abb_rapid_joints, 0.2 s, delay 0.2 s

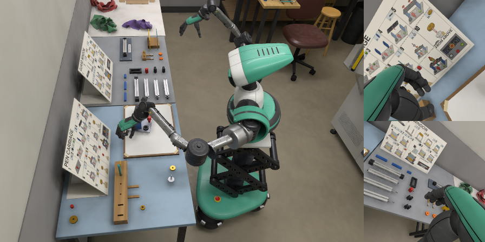R joints 126 93 -71 105 -87 98 -168, 404 -459 329, 0 1 -100, 100 0 0, 96, tips 15 -12 123, 21 106 124, 4 106 125, -13 107 122, -28 104 102. L joints 101 45 -85 88 55 -80 51, 648 237 123, -2 18 -98, -99 -16 -1, 22, tips 15 -29 124, 24 -66 126, 6 -66 125, -10 -40 66, -21 -39 59. Torso joints 199. Base. Camera 331 1164 1286, 3 -68 -73, -99 -12 6
T_ROB_R: MoveAbsJ [125.8,93.3,-70.6,105.0,-86.9,97.6,-167.7], vmax, fine, tool0;
T_ROB_R: g_MoveTo 96.0;
T_ROB_R: Set_thumb [15.0,-12.0,123.1];
T_ROB_R: Set_index [21.1,105.7,124.2];
T_ROB_R: Set_middle [3.9,106.3,125.3];
T_ROB_R: Set_ring [-12.5,106.7,121.6];
T_ROB_R: Set_little [-28.1,104.4,102.2];
T_ROB_L: MoveAbsJ [101.0,44.6,-85.1,88.4,54.6,-79.8,51.5], vmax, fine, tool0;
T_ROB_L: g_MoveTo 21.9;
T_ROB_L: Set_thumb [15.0,-29.2,124.0];
T_ROB_L: Set_index [23.8,-66.0,125.5];
T_ROB_L: Set_middle [6.1,-66.2,125.3];
T_ROB_L: Set_ring [-9.9,-39.8,65.8];
T_ROB_L: Set_little [-21.3,-39.5,59.3];
Set_torso [198.6];
Set_base [0.0,0.0,0.0];

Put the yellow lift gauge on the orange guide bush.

T_ROB_R: MoveAbsJ [125.8,93.4,-70.6,105.1,-86.9,97.6,-167.7], vmax, fine, tool0;
T_ROB_L: MoveAbsJ [100.4,50.9,-87.6,84.2,53.3,-76.1,44.9], vmax, fine, tool0;
T_ROB_L: g_MoveTo 17.0;
T_ROB_L: Set_thumb [15.5,-33.6,123.1];
T_ROB_L: Set_index [23.3,-62.0,124.6];
T_ROB_L: Set_middle [6.6,-64.4,124.8];
T_ROB_L: Set_ring [-9.9,-40.6,65.1];
T_ROB_L: Set_little [-21.3,-39.4,58.6];
